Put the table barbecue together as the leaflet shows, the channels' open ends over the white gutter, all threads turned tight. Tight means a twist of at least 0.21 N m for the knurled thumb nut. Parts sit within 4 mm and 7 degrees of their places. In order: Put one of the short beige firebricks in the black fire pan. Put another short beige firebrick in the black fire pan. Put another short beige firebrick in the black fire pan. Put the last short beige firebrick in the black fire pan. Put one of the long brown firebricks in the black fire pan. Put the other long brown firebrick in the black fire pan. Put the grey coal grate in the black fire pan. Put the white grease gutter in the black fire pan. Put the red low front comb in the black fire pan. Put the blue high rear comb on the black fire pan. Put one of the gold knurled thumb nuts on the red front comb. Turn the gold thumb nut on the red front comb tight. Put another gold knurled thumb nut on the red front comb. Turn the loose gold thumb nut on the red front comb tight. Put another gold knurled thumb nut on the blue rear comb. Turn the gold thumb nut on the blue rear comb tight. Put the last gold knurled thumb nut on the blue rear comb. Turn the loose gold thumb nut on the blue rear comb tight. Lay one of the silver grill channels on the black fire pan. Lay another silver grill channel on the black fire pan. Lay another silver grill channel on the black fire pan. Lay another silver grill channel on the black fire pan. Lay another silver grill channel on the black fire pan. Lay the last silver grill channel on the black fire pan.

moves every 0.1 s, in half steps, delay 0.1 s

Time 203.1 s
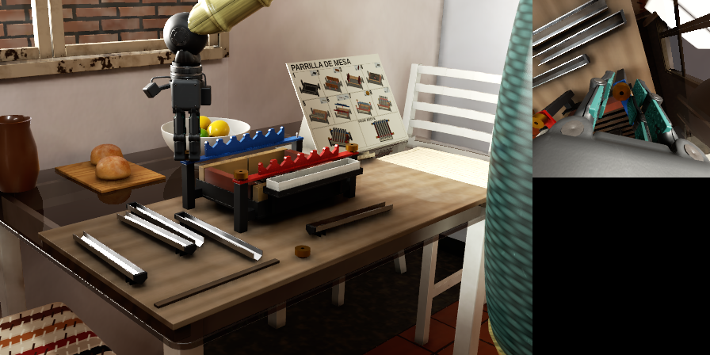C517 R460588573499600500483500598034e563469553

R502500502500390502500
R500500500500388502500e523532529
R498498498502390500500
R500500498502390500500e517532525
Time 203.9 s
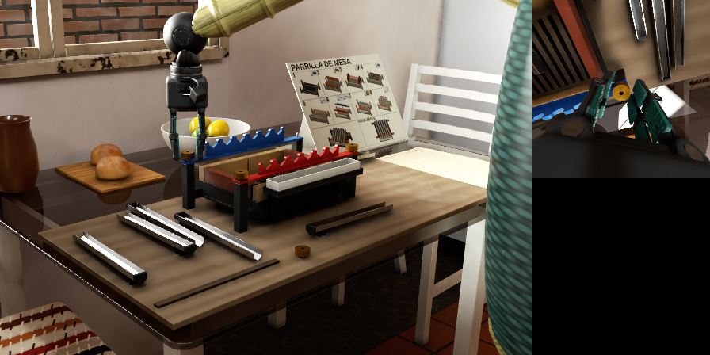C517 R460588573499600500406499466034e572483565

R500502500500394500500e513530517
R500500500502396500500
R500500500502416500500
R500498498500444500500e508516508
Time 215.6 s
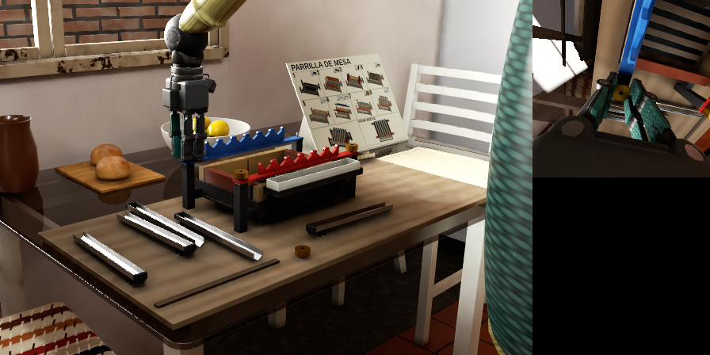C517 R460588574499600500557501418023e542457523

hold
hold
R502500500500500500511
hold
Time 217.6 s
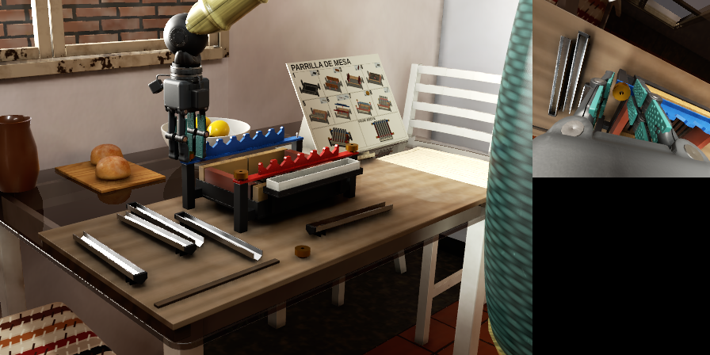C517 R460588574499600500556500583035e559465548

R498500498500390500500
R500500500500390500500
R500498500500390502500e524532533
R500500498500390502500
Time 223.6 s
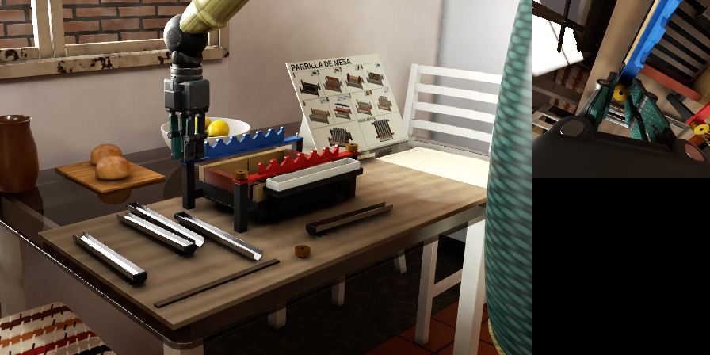C517 R460588574499600500579500438023e545458528

R500500500500502500490
R500500500500504500500
R500500500500520500500
R500500500500538500500
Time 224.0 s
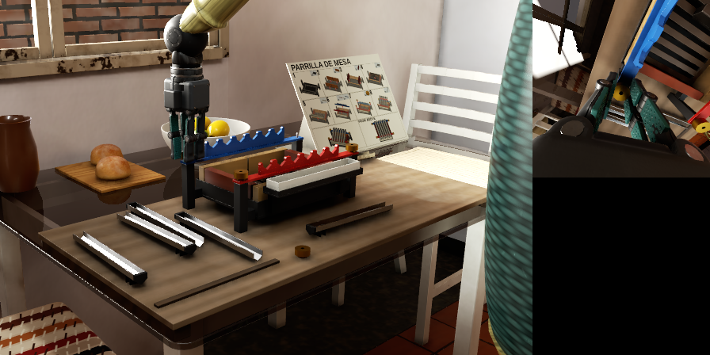C517 R460588574499600500577500436023e545457528

R500500500500534500500
hold
hold
R500500500502504500514
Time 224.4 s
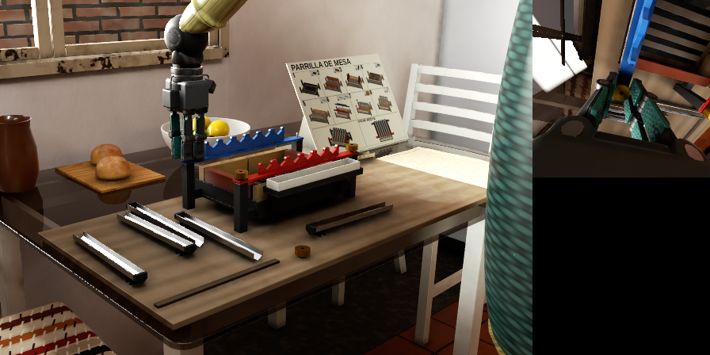C517 R460588574499600500565500424024e544457526

hold
hold
hold
R502496498
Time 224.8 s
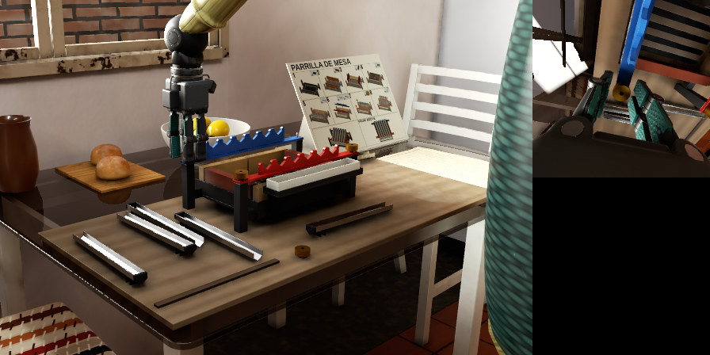C517 R460588574499600500564501423038e543457525

R500474498
R500448498500498500500
R519454479500478500500
R542478456500452500500e544456508
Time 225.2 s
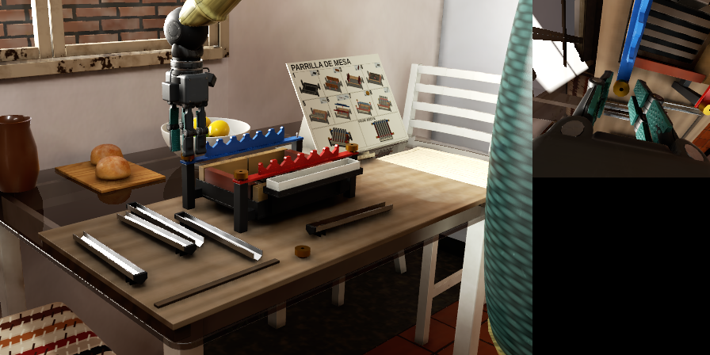C517 R460581573499600501566501425038e547451523

R559496439500432498500e555454517
R565498433498420498500e559452517
R568496427498418498500e561454515
R568494425500418500500
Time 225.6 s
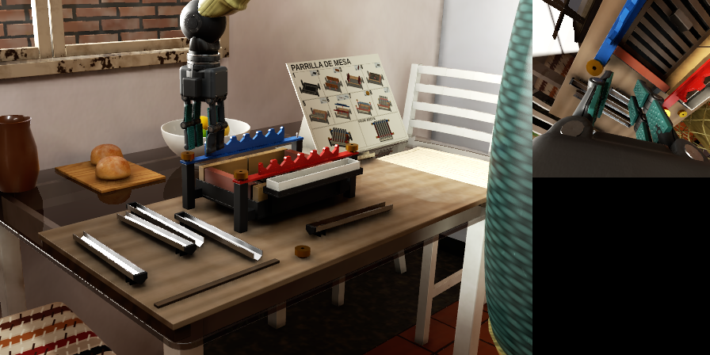C517 R472580562500600500592501460038e556443526

R570496427500418500500
R569498429498416498500
R568500427498416498500e559478525
R567502429498418498500e557482525
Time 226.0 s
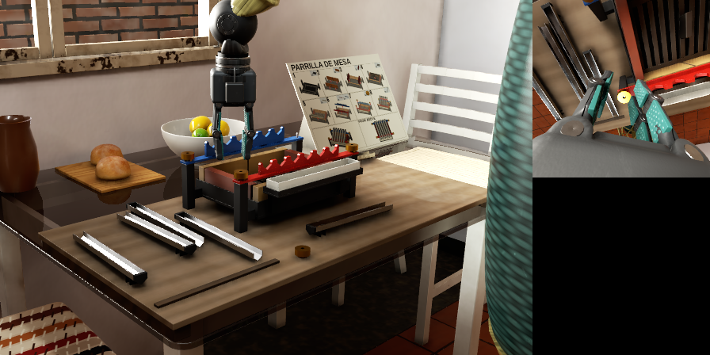C517 R486580546500600501598500522038e568435528

R567516431500420498500e543492522
R563530433500424498500
R559544435498428498500
R557552439498432498500
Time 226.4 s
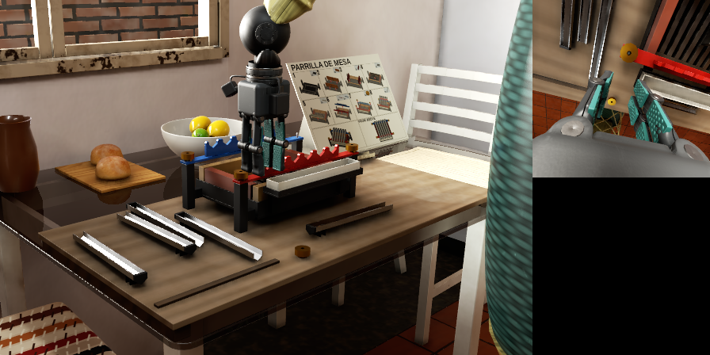C517 R502584529500600501563499578038e578432533

R551562446500440498500e481520513
R544572454500448500500e466528506
R536570462498456500500e456528498
R530562467498464500500e456524492
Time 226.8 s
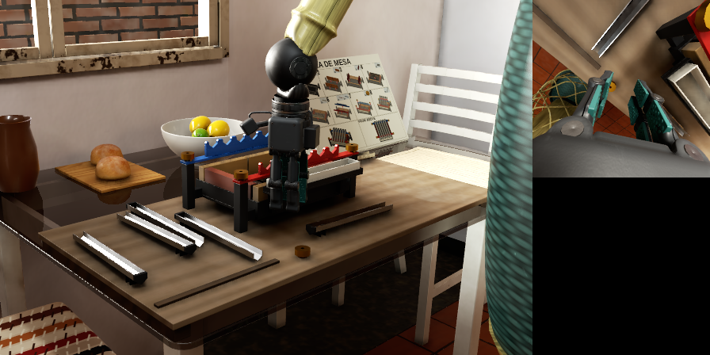C517 R512596519500600501527499596038e573436534

R521544475500474500500e464518490
R517530483500482500500e472512491
R508514492500490500500e486506495
hold
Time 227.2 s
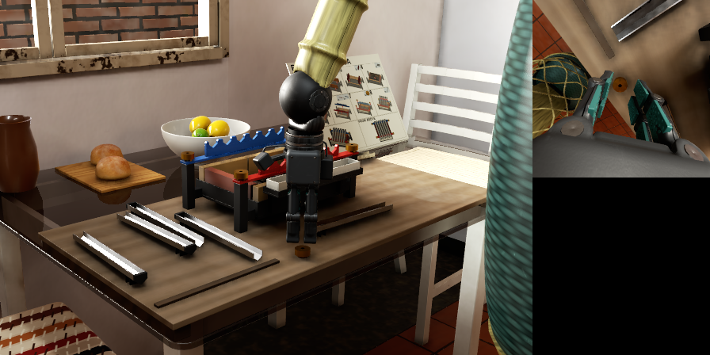C517 R517607514500600501506499600038e565440531

hold
hold
R500512500
R500524500
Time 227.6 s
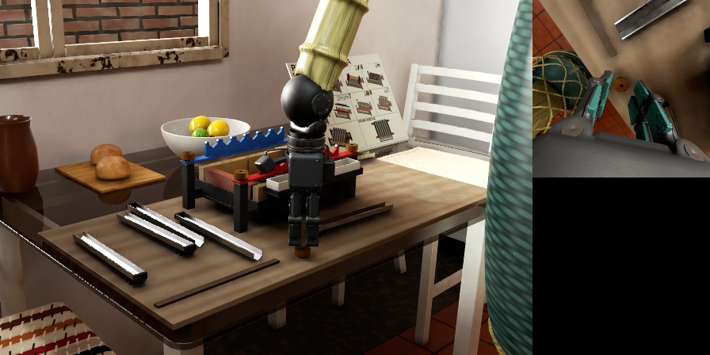C517 R517607514500600501504499600038e565440531

R500528500
R498524500
R500518500
R500512500
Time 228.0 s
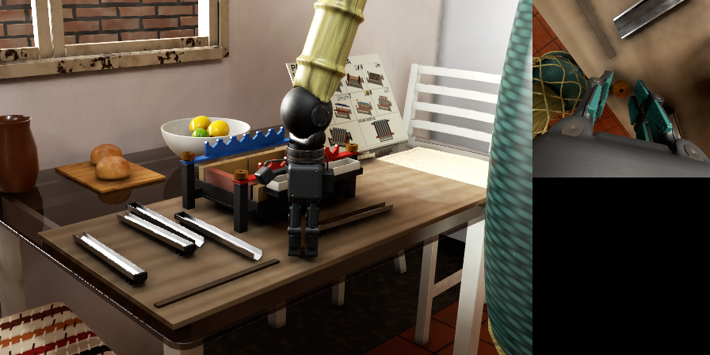C517 R517613514501600500504499600038e560443530

hold
hold
hold
R500500498500500500462
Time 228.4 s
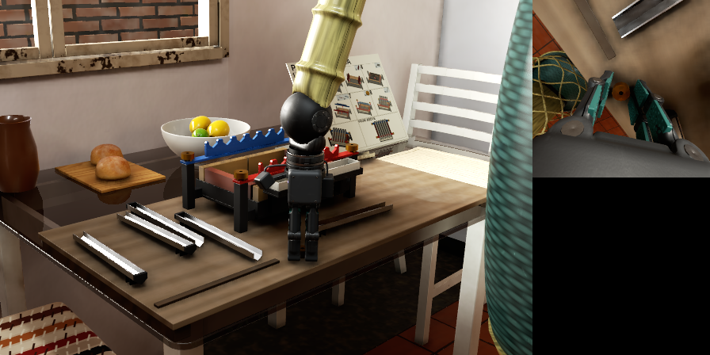C517 R517615514500600501504499600038e558444529

hold
R500500500
hold
hold
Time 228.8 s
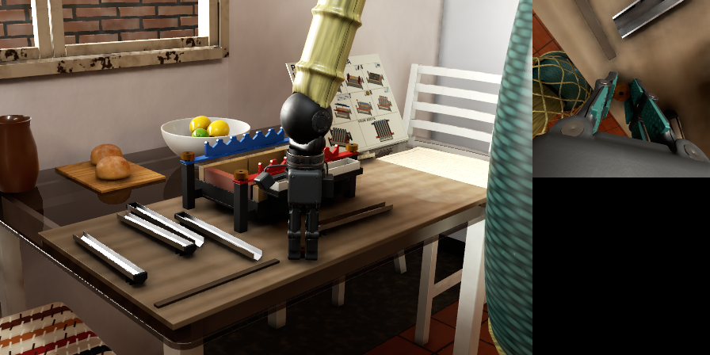C517 R517615514500600501504499600024e558444529

hold
R500492500
R500478500
R502460510500492500500
R501446530500478500500e581486556
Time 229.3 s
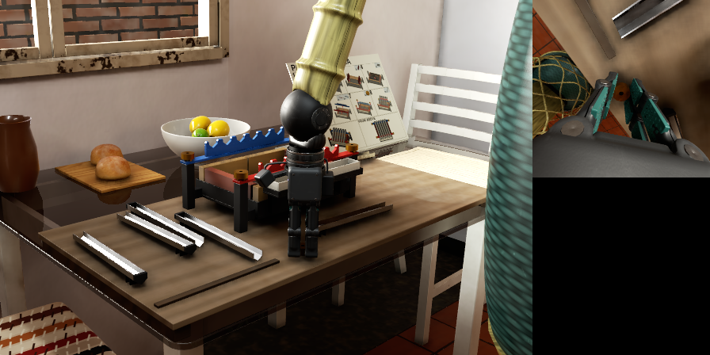C517 R517612514500600501504499600024e563442531

R500434550500468500500e609492575
R501426562500464500500e618496576
R501422564500462500500
R501420564500460498500
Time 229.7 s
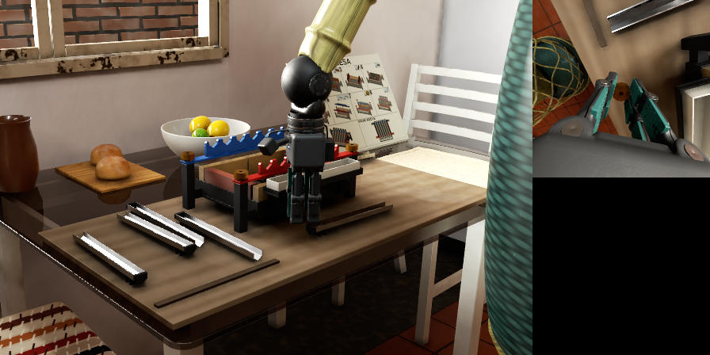C517 R518599523500600501483499599024e581440543

R499432570500454498500
R500450584500446500500e591530556
R501464594500442500500e583542558
R501468598500440500500e574544550
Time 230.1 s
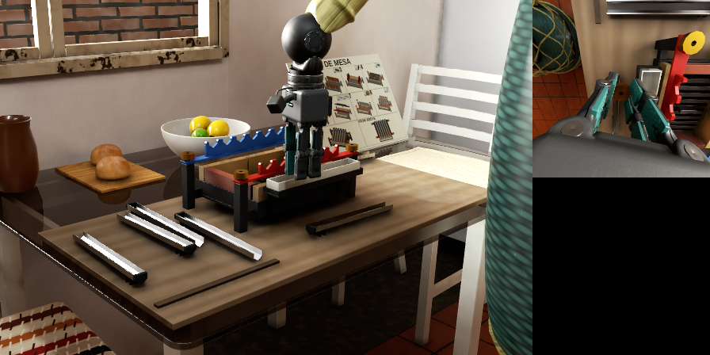C517 R518584539500600501451500587024e604443555

R499472598502440500500e562544543
R499480598502438500500e552548539
R499488598502436500500e544548536
R501494600502436500500e536550534
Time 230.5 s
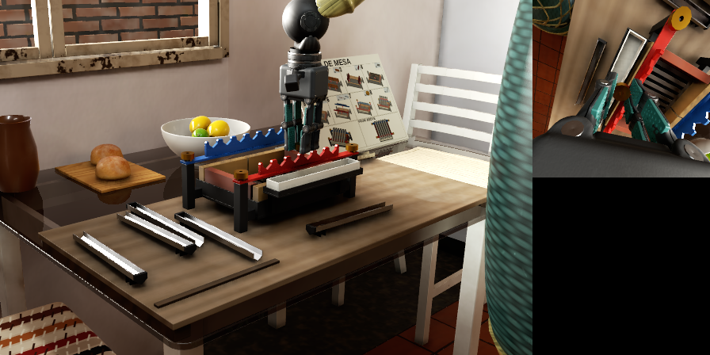C517 R518578561500600501417500556024e618453566

R501494602502438500500
R501494602500438500500
R499492600500436500500
R501494602502436500500e517546523
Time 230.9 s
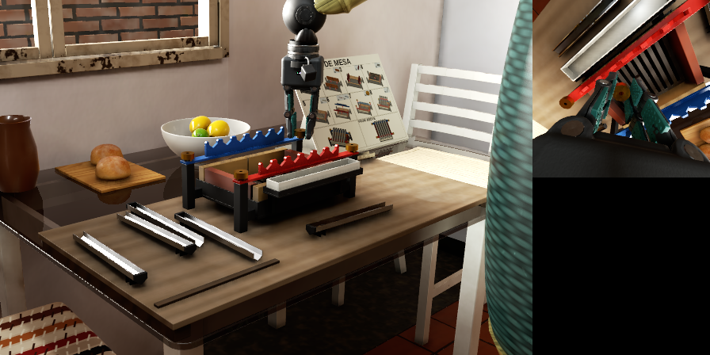C517 R519577583500600500401500512024e626464572

R501494600502436502500
R501494600502436502500
R499494600502436500500
R499496600502436500500
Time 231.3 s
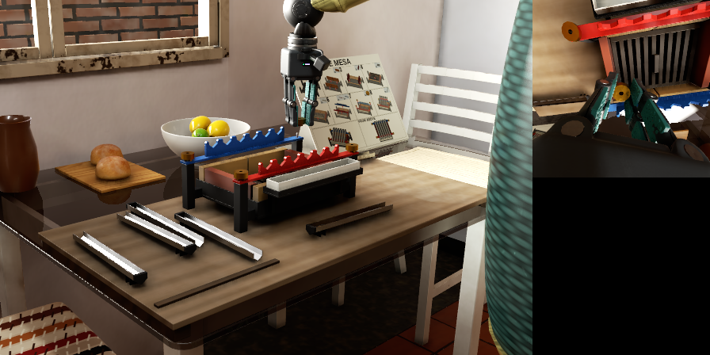C517 R519575606499600500407499464024e628473577

R500510588502444500500e487544515
R499532566502458502500
R500544542502472500500
R497536522502484500500
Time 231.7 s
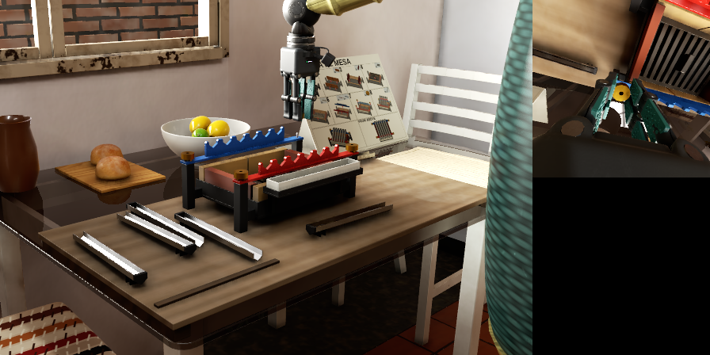C517 R519578625500600500428499430024e625483580

R498520506
R498508500
R500502498
hold
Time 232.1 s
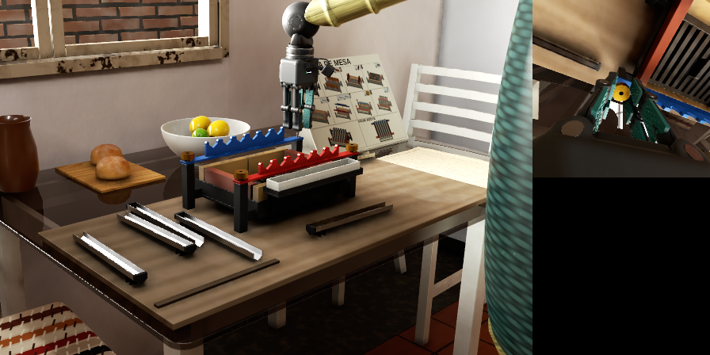C517 R519584628500600500433500425024e623486581

hold
R500498498500498500500
hold
R500502498
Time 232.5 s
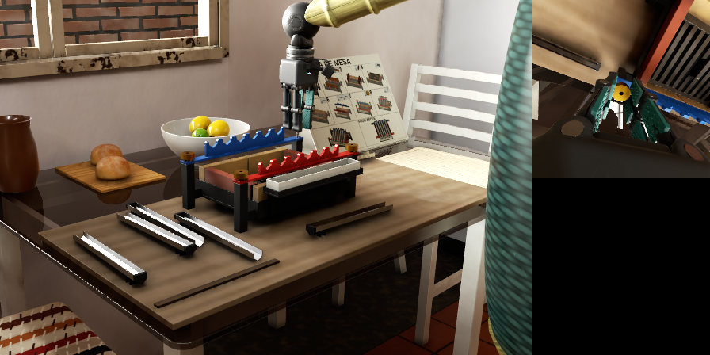C517 R519584628499600500434500425024e624486581

R500506498
R500510498
R498514498
R498514498
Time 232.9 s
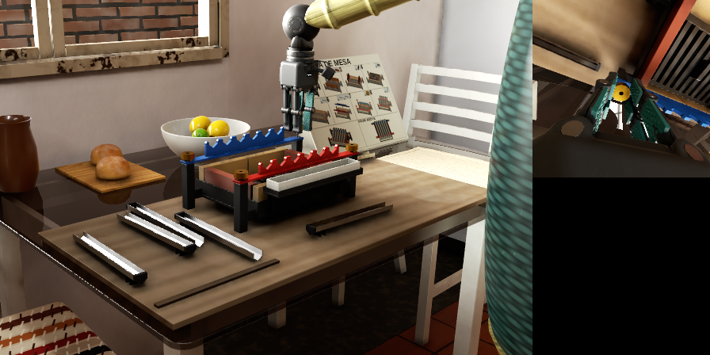C517 R519586628499600500434500425024e623487581

R500508500
R500502498
hold
hold
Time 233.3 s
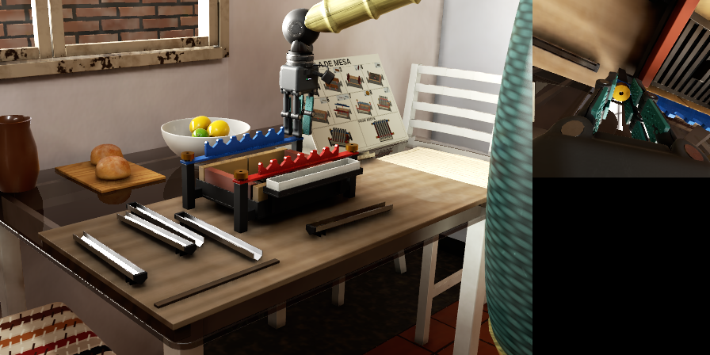C517 R519588628499600500434500425024e623487581

R498502498500530500500
R498502498500560500500e496490496
R498502498500584500500
R498500498500598500500e490482494
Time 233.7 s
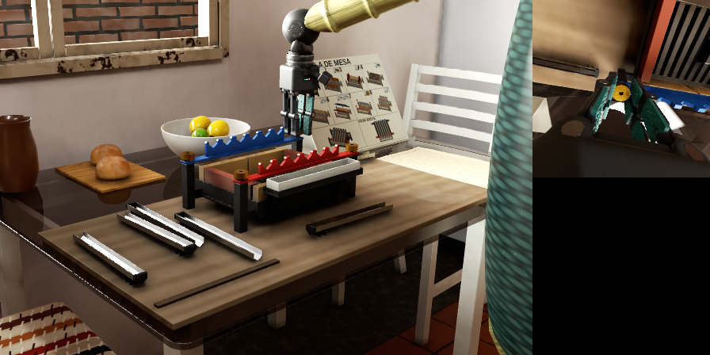C517 R519588628499600501415500447024e622486581

R498500498500606500500
R498500498500606502500
R498500500500606502500e484476489
R498500500498606500500
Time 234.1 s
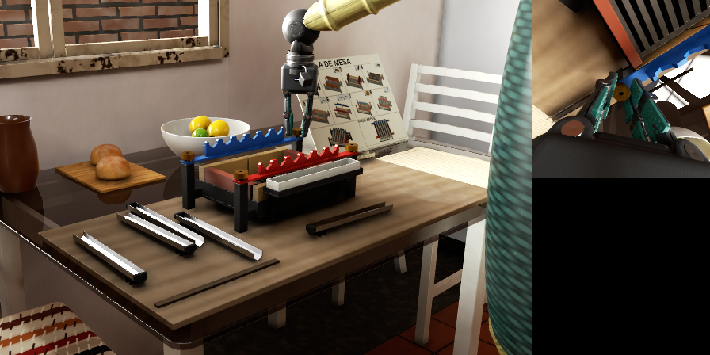C517 R519587628499600501403499523024e619481579

R498500500498608502500
R498498500500608502500e483474489
R498498500500610500500
R498498500498610500500
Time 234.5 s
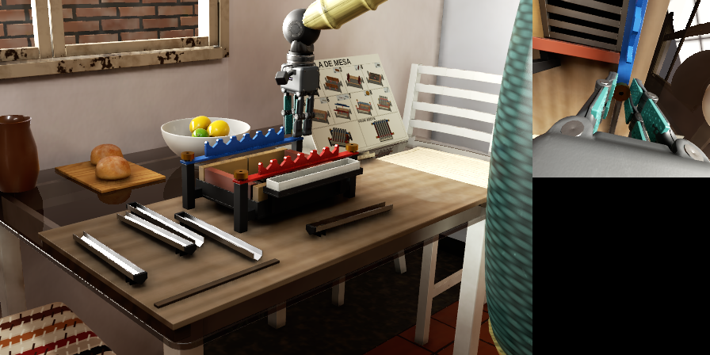C517 R519587628499600501450499586024e615475576

R498498500498610500500e469470482
R498498500498610500500
R498498500498612500500e465470478
R498498500498612500500
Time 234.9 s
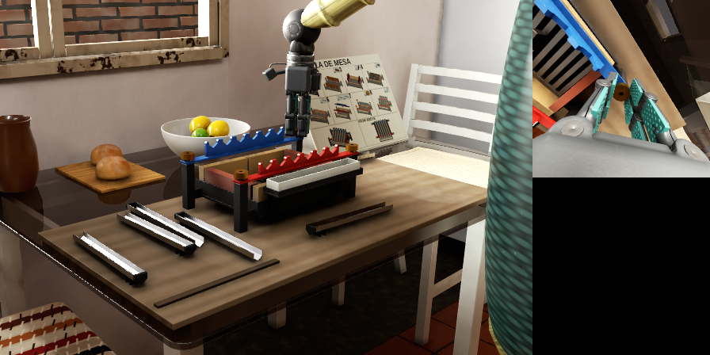C517 R519587628499600501540500592024e607467571

R498498500498610500500e459472476
R498498500498610500500
R498498500498612500500e455474472
R498498500500612500500
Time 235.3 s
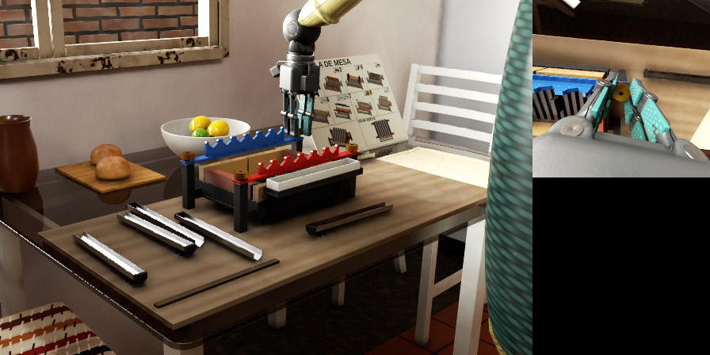C517 R519587628499600501591501542024e600462567

R500498500500610498500e451476470
R500498500498610498500
R500498500498610500500
R500498500500610500500
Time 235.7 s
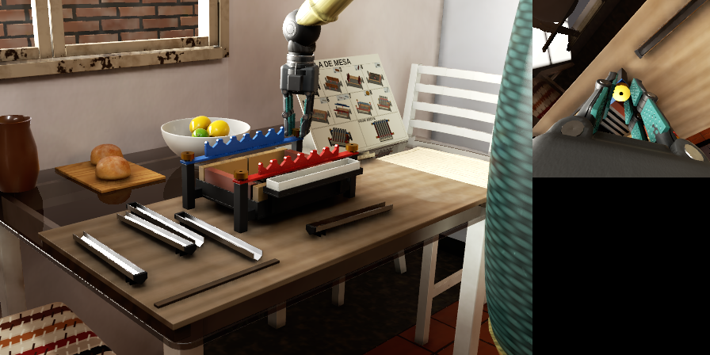C517 R519587628498600500587502451024e587456559

R500498500500610498500
R500498500498612498500e444492463
R500498500498612498500
R500498500498610498500
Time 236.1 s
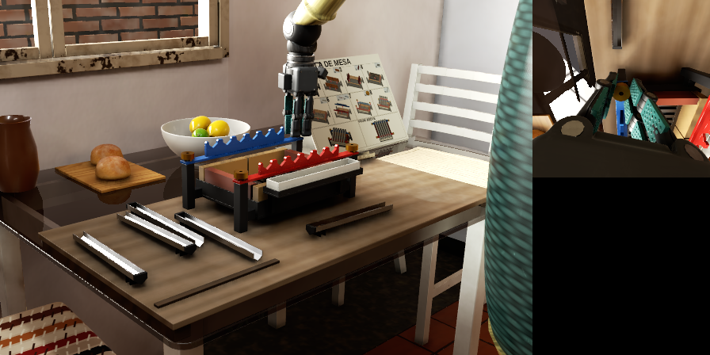C517 R519587628499600501532501405024e578454553

R500498498498610498500e442502463
R498498498498610498500
R500498498498610500500
R498496498498610500500
